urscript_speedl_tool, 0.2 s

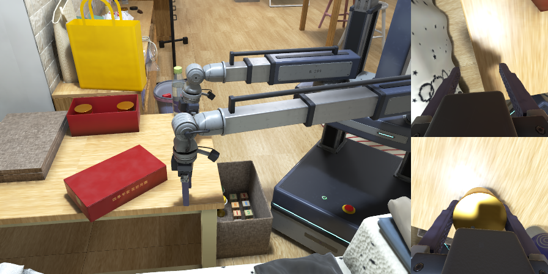R -78 720 1098, -17 98 -6, -35 0 94, 69. L -58 724 766, 0 100 0, 5 0 100, 66. Camera 770, 0 56 83, 100 0 0

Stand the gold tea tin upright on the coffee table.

speedl(in_tool([0.009, 0.000, -0.056, 0.00, 0.00, 0.00]), a=5) # right
rq_move(48) # right
speedl(in_tool([0.000, 0.001, -0.054, 0.00, 0.00, 0.00]), a=5) # left
rq_move(45) # left
